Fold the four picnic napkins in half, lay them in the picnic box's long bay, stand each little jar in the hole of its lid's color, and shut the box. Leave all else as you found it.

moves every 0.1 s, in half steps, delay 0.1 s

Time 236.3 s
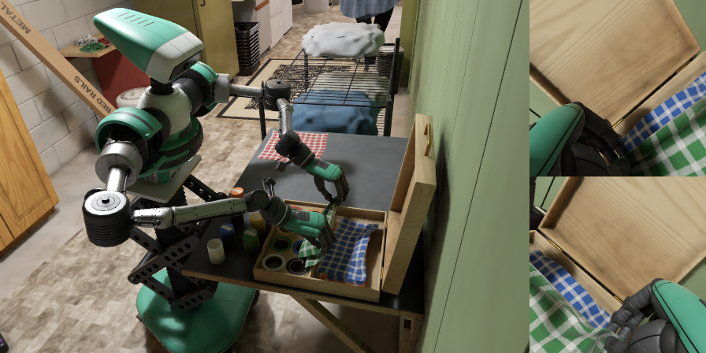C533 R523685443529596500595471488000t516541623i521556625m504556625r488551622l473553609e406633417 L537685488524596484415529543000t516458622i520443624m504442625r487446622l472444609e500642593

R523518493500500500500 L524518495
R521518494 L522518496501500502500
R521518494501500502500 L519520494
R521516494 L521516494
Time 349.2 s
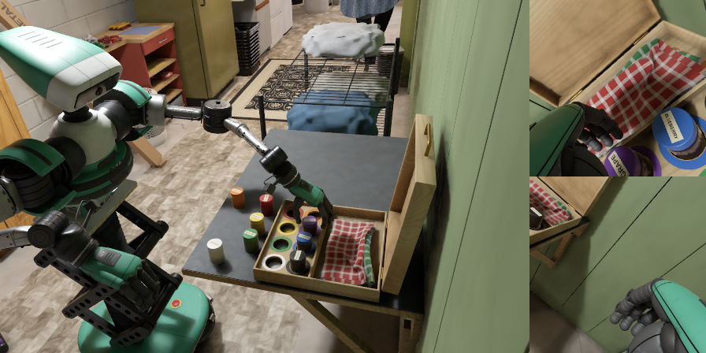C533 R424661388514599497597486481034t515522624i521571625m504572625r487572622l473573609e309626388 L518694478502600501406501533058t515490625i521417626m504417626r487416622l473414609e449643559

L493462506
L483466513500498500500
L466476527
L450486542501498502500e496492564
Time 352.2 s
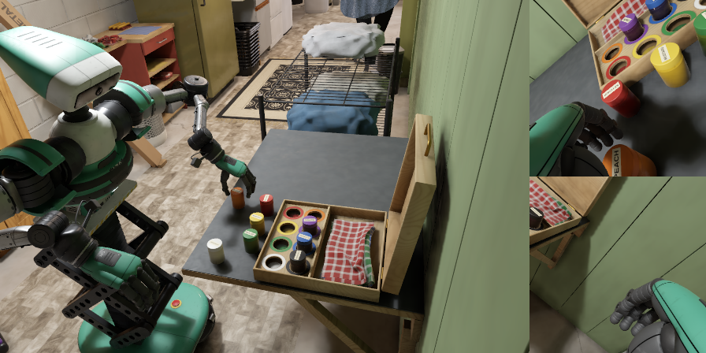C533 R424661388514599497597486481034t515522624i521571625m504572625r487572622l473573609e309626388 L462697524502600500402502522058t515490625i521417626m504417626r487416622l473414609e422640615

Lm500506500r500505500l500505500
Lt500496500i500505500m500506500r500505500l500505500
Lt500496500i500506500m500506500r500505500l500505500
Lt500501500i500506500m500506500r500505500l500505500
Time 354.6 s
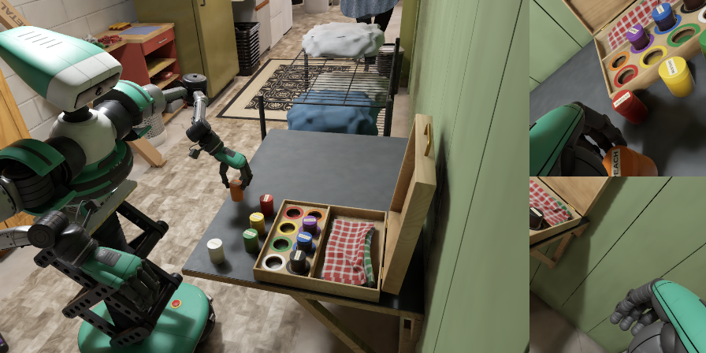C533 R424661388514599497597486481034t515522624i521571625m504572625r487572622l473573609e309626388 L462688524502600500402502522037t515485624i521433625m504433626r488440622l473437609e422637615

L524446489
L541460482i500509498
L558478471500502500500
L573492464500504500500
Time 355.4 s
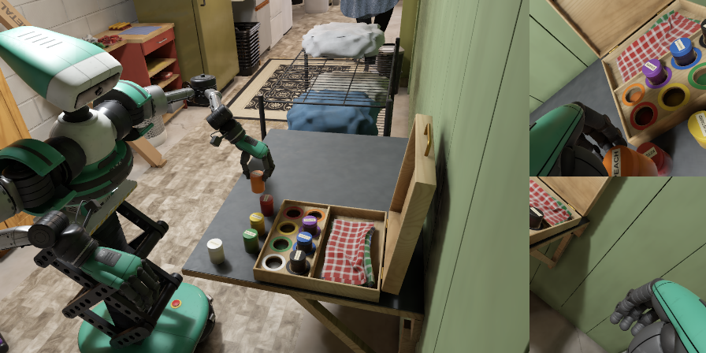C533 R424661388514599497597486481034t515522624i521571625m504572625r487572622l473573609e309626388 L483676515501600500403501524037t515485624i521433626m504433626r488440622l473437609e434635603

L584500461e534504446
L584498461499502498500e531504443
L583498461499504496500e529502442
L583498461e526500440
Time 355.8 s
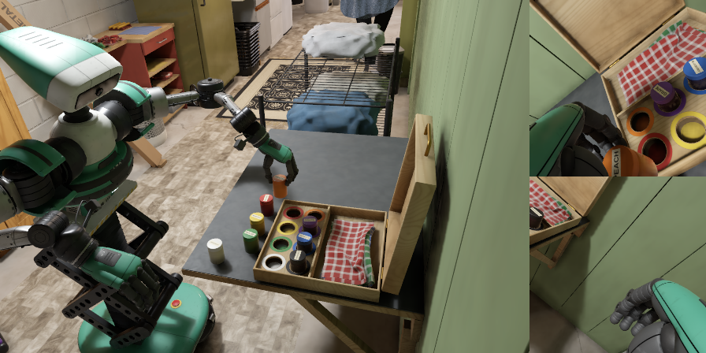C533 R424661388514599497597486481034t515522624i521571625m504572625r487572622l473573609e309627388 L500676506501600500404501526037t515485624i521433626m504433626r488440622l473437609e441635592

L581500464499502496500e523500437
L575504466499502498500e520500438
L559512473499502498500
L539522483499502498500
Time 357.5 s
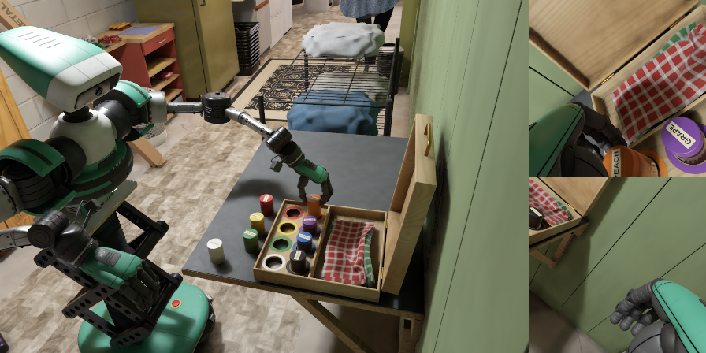C533 R424661388514599497597486481034t515522624i521571625m504572625r487572622l473573609e309626388 L523689496502600500404502530037t515485624i521433626m504433626r488440622l473437609e448640572

L502506499
L500506500
L501506502
L501506502
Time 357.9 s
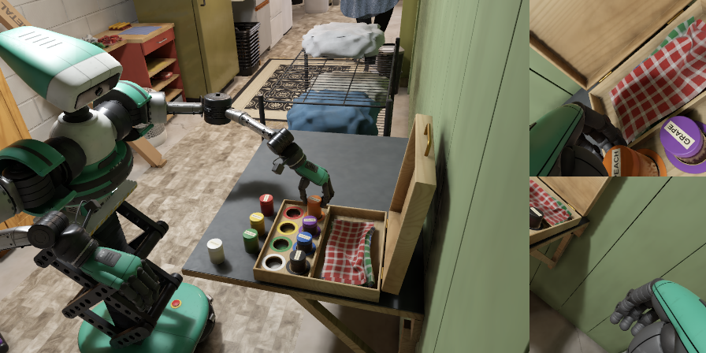C533 R424662388514599497597486481034t515522624i521571625m504572625r487572622l473573609e309626388 L524690495500600502404500530037t515485624i521433626m504433626r488440622l473437609e448641570

L500506500
hold
Lt502485498
hold
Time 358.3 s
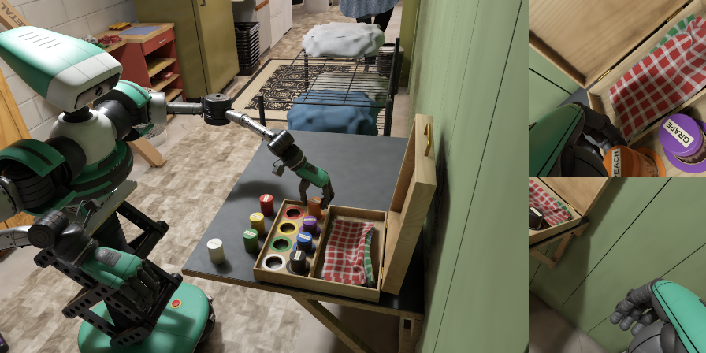C533 R424661388514599497597486481034t515522624i521571625m504572625r487572622l473573609e309626388 L524692495500600502404500530037t515485624i521433626m504433626r488440622l473437609e448641570

hold
L500500500
L500504500
L498508501
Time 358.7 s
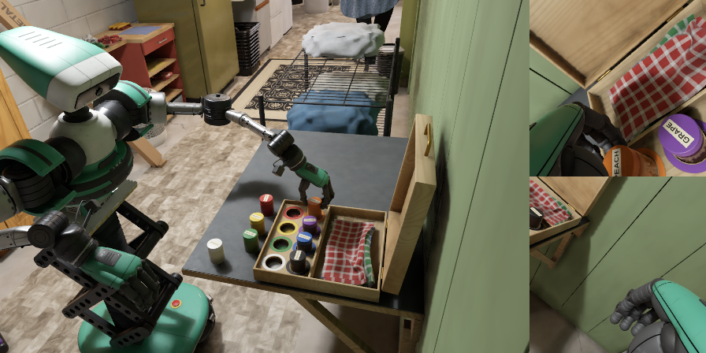C533 R424661388514599497597486481034t515522624i521571625m504572625r487572622l473573609e309626388 L524692495500600502404500530037t516485624i521433626m504433626r488440622l473437609e448641570

L498508501
L500508500
L500510500
L500510500
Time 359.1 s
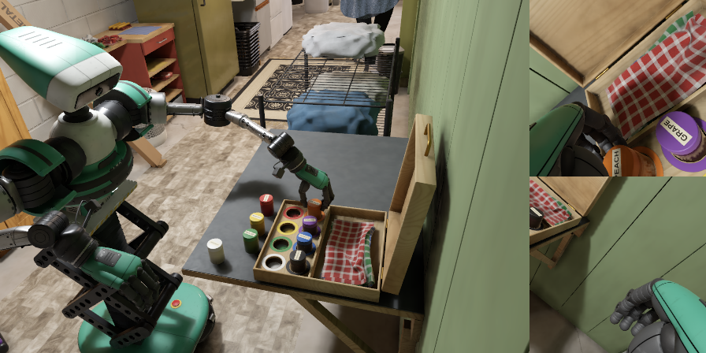C533 R424661388514599497597486481034t515522624i521571625m504572625r487572622l473573609e309626388 L524694495500600502404500529037t516485624i521433626m504433626r488440622l473437609e448642570

L500506500
hold
hold
L498498501
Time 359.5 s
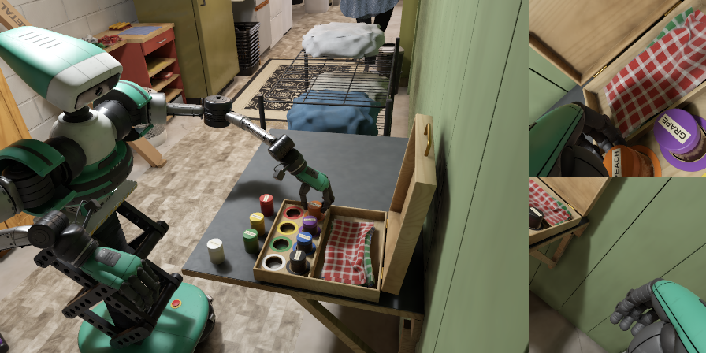C533 R424661388514599497597486481034t515522624i521571625m504572625r487572622l473573609e309626388 L524695495500600502404500530037t516485624i521433626m504433626r488440622l473437609e448643570

hold
L498500501t500489498i500506498m500505498
Lt500496500i500502500m500502500
Lt500501500i500499500m500499500r500499500l500499500
Lt500501500i500499500m500498500r500498500l500498500
Lt500501500i500498500m500498500r500497500l500497500
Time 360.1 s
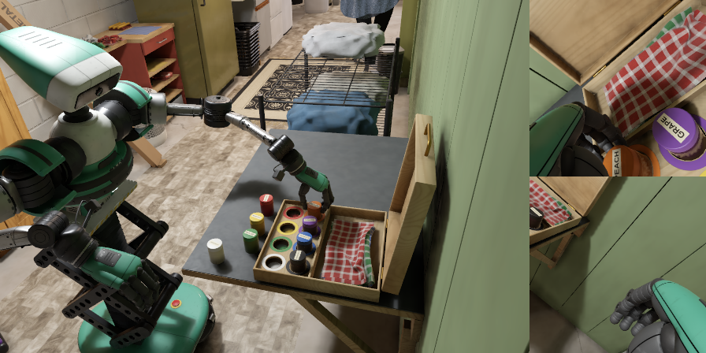C533 R424661388514599497597486481034t515522624i521571625m504572625r487572622l473573609e309626388 L524695495500600502404500530039t516486625i522432626m504433626r488440622l473437609e448643570

Lt500502500i500498500m500498500r500497500l500497500
Lt500505500i500493500m500493500r500493500l500493500
Lt500508500i500487500m500486499r500483500l500487500
Lt499505500i499488500m500487499r500485500l500484500
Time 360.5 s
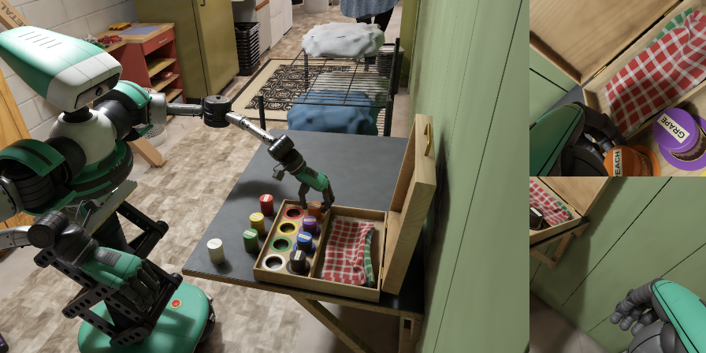C533 R424661388514599497597486481034t515522624i521571625m504572625r487572622l473573609e309626388 L524695495501600502404500529045t516489625i522428626m504429626r488435622l473433609e448643570

Lt499501500m500492499r500488500
Lt499497500r500493500
Lt500496500l500496500
L500498500
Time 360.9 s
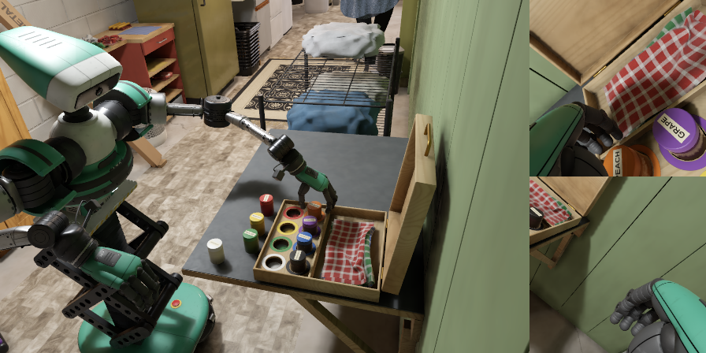C533 R424661388514599497597486481034t515522624i521571625m504572625r487572622l473573609e309626388 L524695496500600502404500529061t515493625i521417626m504416625r487419622l473417609e448643570

L500494500
L500486500
L500474500
L498464499e504478501
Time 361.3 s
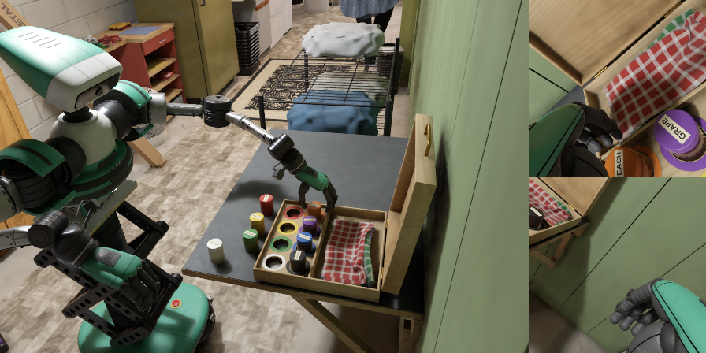C533 R424661388514599497597486481034t515522624i521571625m504572625r487572622l473573609e309626388 L524694495500600502404500530058t515490625i521417626m504416625r487417622l473414609e448642570

L488462495
L474468489500498500500
L452482479500494500500
L433492470500492500500
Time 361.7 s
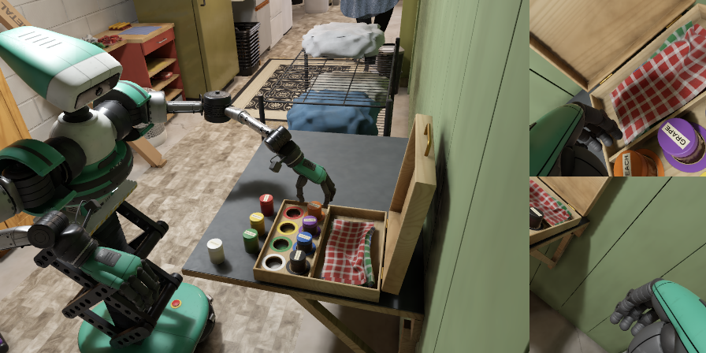C533 R424661388514599497597486481034t515522624i521571625m504572625r487572622l473573609e309626388 L521687494501600502404500529058t515490625i521417626m504416625r487417622l473414609e448639571

L423498464500492500500
L420500463500492500500
L418500461500492500500
L418502461500492500500e502500485
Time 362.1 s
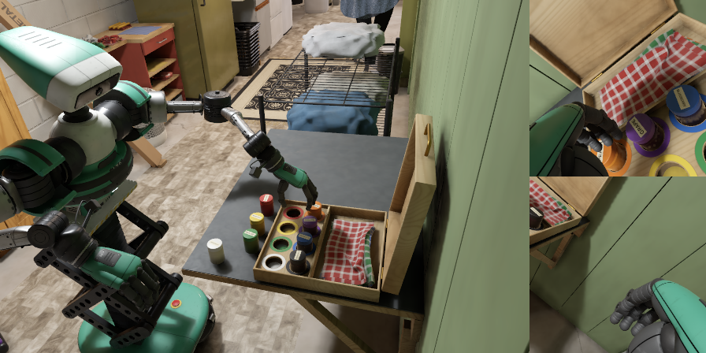C533 R424661388514599497597486481034t515522624i521571625m504572625r487572622l473573609e309626388 L506686487501600502403501523058t515490625i521417626m504416625r487416622l473414609e448640572

L418502461498492501500e503498480
L420500463498492501500
L419500463500492500500
L419500463500492500500
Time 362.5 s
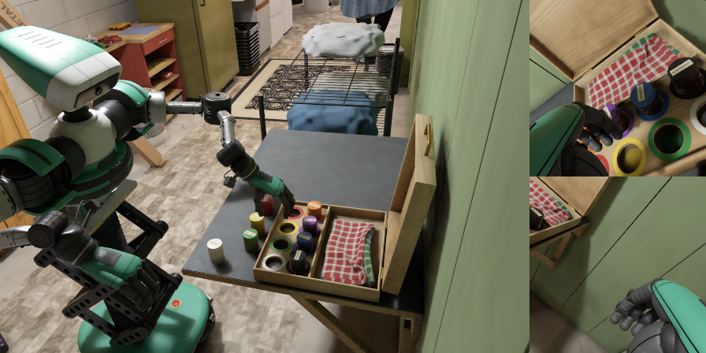C533 R424661388514599497597486481034t515522624i521571625m504572625r487572622l473573609e309626388 L489686479502600501401502517058t515490625i521417626m504416625r487416622l473414609e448640569

L420500463501490502500
L420502463501490502500
L420500461500492500500e501504452
L419500463499492498500e499502448
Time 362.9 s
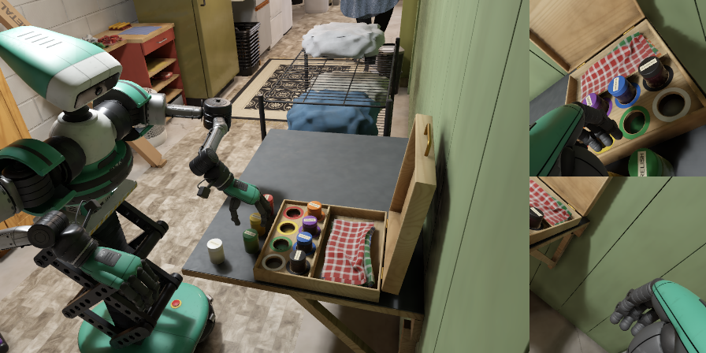C533 R424661388514599497597486481034t515522624i521571625m504572625r487572622l473573609e309626388 L472686471502600501401502510058t515490625i521417626m504416625r487416622l473414609e449642560

L420500463500492500500e496504445
L425504465500492500500
L440510474500494500500
L457520481500496500500
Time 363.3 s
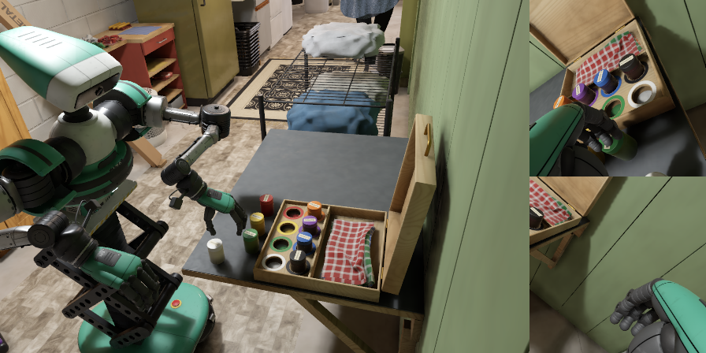C533 R424661388514599497597486481034t515522624i521571625m504572625r487572622l473573609e309626388 L456687464503600500400503504058t515490625i521417626m504416625r487416622l473414609e448643549

L478528490
L493534498
L498532501
L498528501
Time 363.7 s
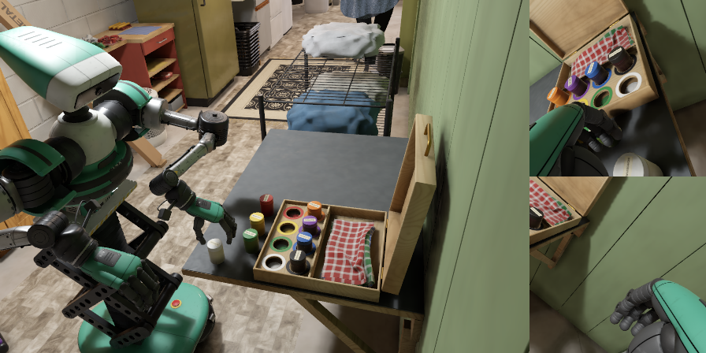C533 R424661388514599497597486481034t515522624i521571625m504572625r487572622l473573609e309626388 L450692461503600500400503502058t515490625i521417626m504416625r487416622l473414609e446647545

L500520500
L500514500
hold
hold
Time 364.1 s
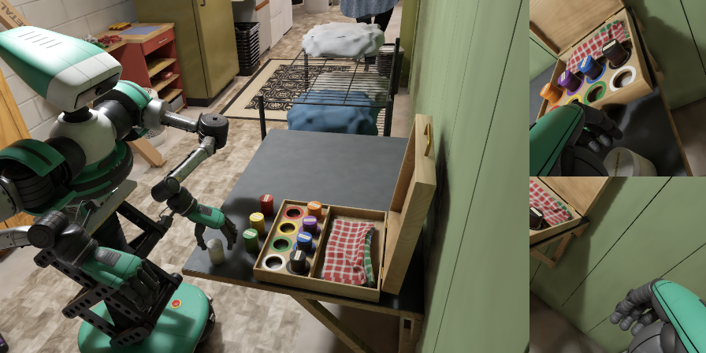C533 R424661388514599497597486481034t515522624i521571625m504572625r487572622l473573609e309626388 L450697461503600500400503502058t515490625i521417626m504416625r487416622l473414609e446649545

hold
Lt500495500i500504500m500505500r500505500l500505500
hold
Lt500495500i500504500m500505500r500505500l500504500
Lt500501500i500505500m500505500r500505500l500504500
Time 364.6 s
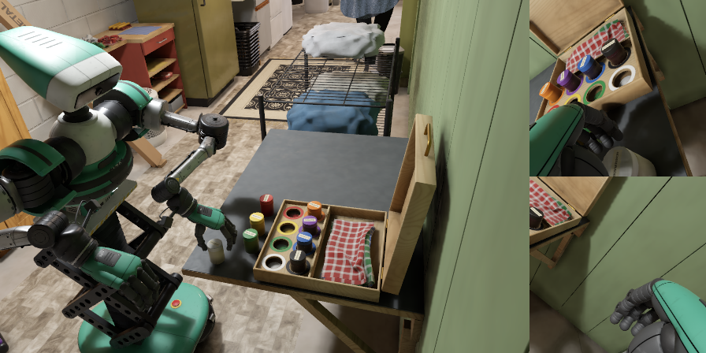C533 R424661388514599497597486481034t515522624i521571625m504572625r487572622l473573609e309626388 L450697461503600500400503502052t515487625i521419626m504420625r487420622l473418609e446649545

Li500506500m500505500r500506500l500504500
Li500506500m500505500r500506500l500504500
Li500507500m500505500r500506500l500504500
Li500507500m500505500r500506500l500504500
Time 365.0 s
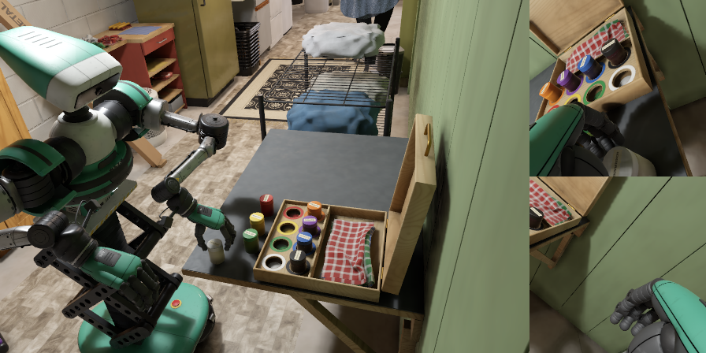C533 R424661388514599497597486481034t515522624i521571625m504572625r487572622l473573609e309626388 L450697461503600500400503502047t515488625i521426626m504426625r488427622l473423609e446649545

Li500507500m500505500r500506500l500504500
Li500507500m500505500r500506500l500504500
Li500507500m500505500r500506500l500505500
Li500502499m500505500r500506499l500505500
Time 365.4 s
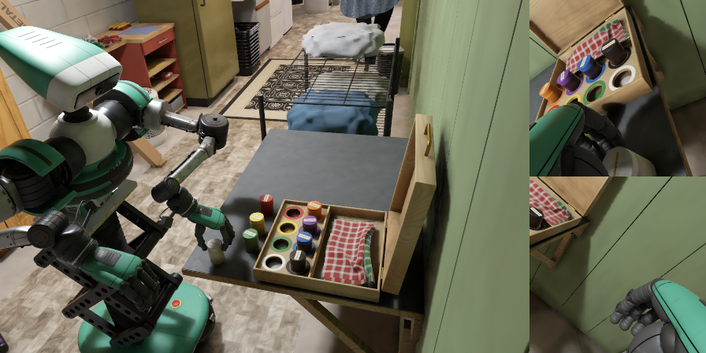C533 R424661388514599497597486481034t515522624i521571625m504572625r487572622l473573609e309626388 L450697461503600500400503502041t515488625i521433626m504432625r488434622l473428609e446649545

Lm500505500r500506499l500505500
Lt500491499i500506498m500500499l500508500
Lt500485499i500509499m500500499r500502500l500507500
Lm500501499
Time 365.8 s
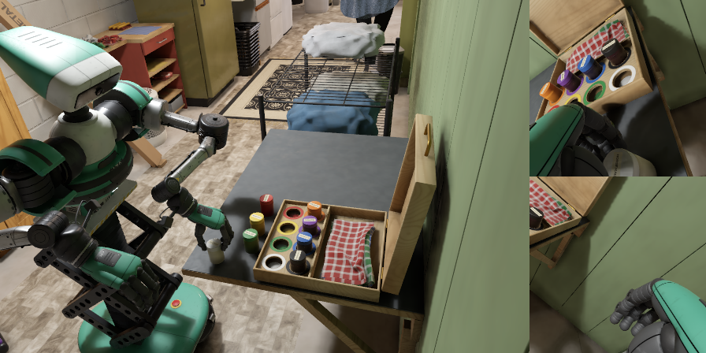C533 R424661388514599497597486481034t515522624i521571625m504572625r487572622l473573609e309626388 L450697461503600500400503502039t515489625i521435625m504435626r488441621l472435609e446649545

Lt501487499i500510498m500504499r500501500l500503500
hold
hold
L500496500t501487498i499510497
